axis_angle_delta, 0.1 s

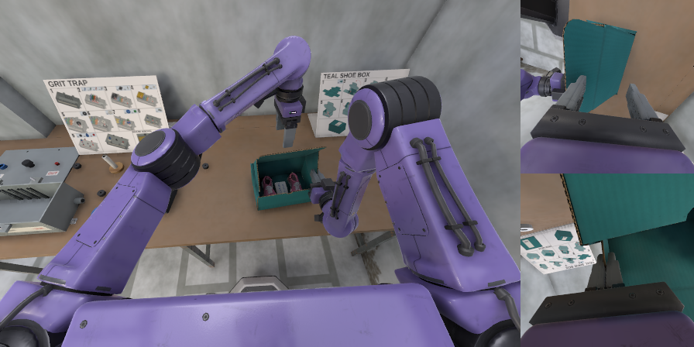R 496 -221 958, 95 7 -29, -6 100 4, 6. L 542 -98 1115, -9 -1 -100, 99 14 -9, 73. Base. Head -3 56. Camera 121 -4 1535, 56 -3 -83, -5 -100 0

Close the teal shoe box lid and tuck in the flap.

right position: 0.0 0.0 -0.1; rotation: 0.57 0.72 -0.40 0.3; gripper: 0.0
left position: -2.7 -0.4 -2.2; rotation: 0.32 0.69 -0.65 0.1
